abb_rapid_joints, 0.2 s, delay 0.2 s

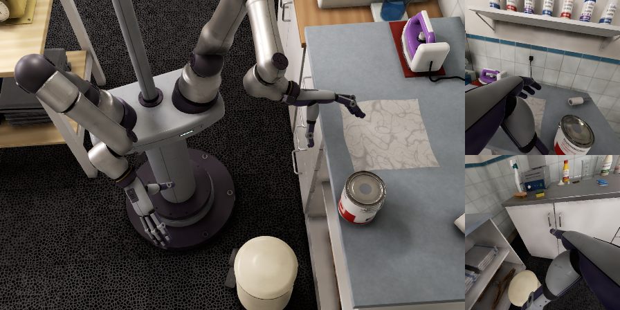R joints -23 24 137 21 -20 28, 441 -45 896, 6 69 -72, 95 -27 -18, 106, tips 17 -12 136, 34 160 104, 5 170 111, -22 160 106. L joints -6 6 101 95 -67 -33, 493 430 1118, 69 22 -69, 18 -97 -13, 106, tips 17 27 127, 30 -129 128, 5 -130 128, -19 -130 124. Camera 1070 -31 2220, -48 14 -87, 34 94 -3
T_ROB_R: MoveAbsJ [-23.4,24.0,136.5,20.6,-20.4,28.3], vmax, fine, tool0;
T_ROB_R: g_MoveTo 105.6;
T_ROB_R: Set_thumb [16.7,-12.3,135.6];
T_ROB_R: Set_index [33.6,160.1,104.0];
T_ROB_R: Set_middle [5.5,169.6,110.7];
T_ROB_R: Set_ring [-22.2,159.9,105.9];
T_ROB_L: MoveAbsJ [-5.7,5.5,100.7,94.9,-67.1,-32.9], vmax, fine, tool0;
T_ROB_L: g_MoveTo 105.6;
T_ROB_L: Set_thumb [16.8,26.6,127.0];
T_ROB_L: Set_index [30.0,-129.3,127.8];
T_ROB_L: Set_middle [5.5,-129.8,128.4];
T_ROB_L: Set_ring [-19.2,-130.5,124.4];

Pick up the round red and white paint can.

T_ROB_R: MoveAbsJ [-17.9,38.5,134.1,-1.3,-20.8,33.6], vmax, fine, tool0;
T_ROB_R: Set_thumb [16.4,-12.1,135.7];
T_ROB_R: Set_index [33.2,159.9,104.1];
T_ROB_R: Set_ring [-21.9,160.0,105.8];
T_ROB_L: MoveAbsJ [5.1,14.6,87.1,104.5,-51.1,-56.0], vmax, fine, tool0;
T_ROB_L: Set_thumb [16.8,27.9,125.9];
T_ROB_L: Set_index [30.1,-130.0,128.0];
T_ROB_L: Set_middle [5.5,-130.7,127.8];
T_ROB_L: Set_ring [-19.5,-130.4,124.4];
